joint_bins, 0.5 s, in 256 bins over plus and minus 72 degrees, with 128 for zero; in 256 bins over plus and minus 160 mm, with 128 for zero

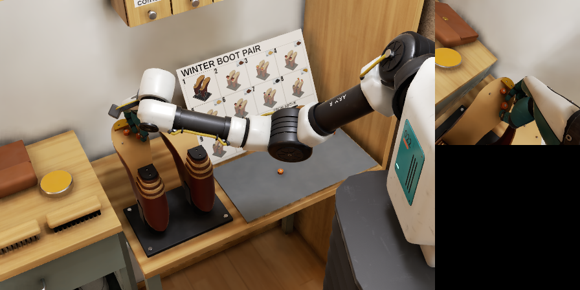R joints 31 22 73 -8 -80 48, 550 -483 987, 0 0 -100, 57 -82 0, 14, tips 15 27 124, 15 67 125, 7 44 70, -9 41 62, -21 39 57. Torso joints 459. Base. Camera 368 581 1912, -1 -73 -68, -100 6 -4

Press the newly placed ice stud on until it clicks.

129 129 130 129 125 127 31 128 128 128 128 126 128 128 128 130 127 128 131 128 128 129 128 128 128 128
